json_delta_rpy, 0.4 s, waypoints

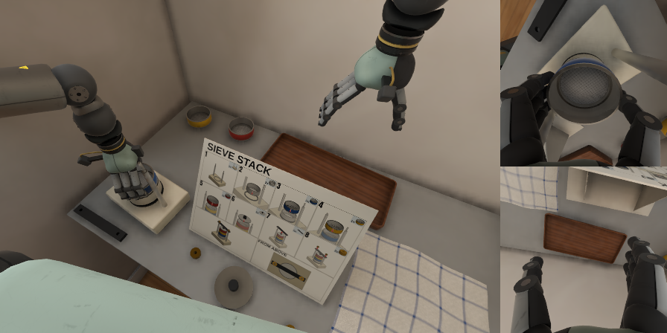R 548 -114 361, 0 0 -100, 0 100 0, 126, tips 0 -75 145, 23 74 147, 0 74 147, -23 74 147. L 423 430 121, 0 -1 -100, 91 41 0, 96, tips 0 58 145, 23 -51 146, 0 -55 146, -23 -51 146. Base. Camera 127 20 690, 59 14 -80, 24 -97 0

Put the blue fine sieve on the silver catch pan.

{"right": {"position": {"x": -0.3, "y": -0.5, "z": 0.2}, "rotation": {"roll": 0.1, "pitch": -0.1, "yaw": 0.0}}, "left": {"position": {"x": 0.0, "y": 0.0, "z": -6.0}, "rotation": {"roll": 0.1, "pitch": -0.2, "yaw": 0.6}, "grip": 0.64, "thumb": {"thumb_x": 0.0, "thumb_y": -15.0, "thumb_z": 1.0}, "index": {"index_x": 0.0, "index_y": 9.1, "index_z": 0.0}, "middle": {"middle_x": 0.0, "middle_y": 12.1, "middle_z": 0.0}, "ring": {"ring_x": 0.0, "ring_y": 7.1, "ring_z": 0.0}}, "base": {"forward": 0.6, "left": 0.0, "turn_left": 0.0}}
